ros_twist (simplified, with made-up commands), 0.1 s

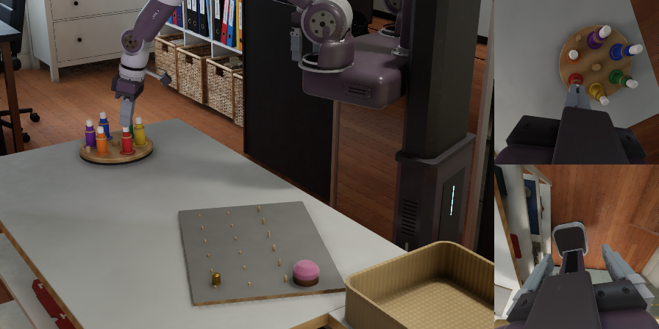R 329 -123 216, 0 0 -100, 0 -100 0, 94. L 547 395 111, 18 10 -98, 50 -86 0, 4. Base. Camera -883 1660 789, 58 -71 -39, -78 -62 -1

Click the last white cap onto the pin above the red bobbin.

right_twist: {linear: {x: -0.007, y: 0.000, z: 0.002}, angular: {x: 0.00, y: 0.00, z: 0.00}}
right_gripper: {position: 0.094}
left_twist: {linear: {x: -0.005, y: -0.005, z: 0.009}, angular: {x: 0.02, y: -0.02, z: 0.00}}
left_gripper: {position: 0.022}
cmd_vel: {linear: {x: 0.000, y: 0.000}, angular: {z: 0.00}}
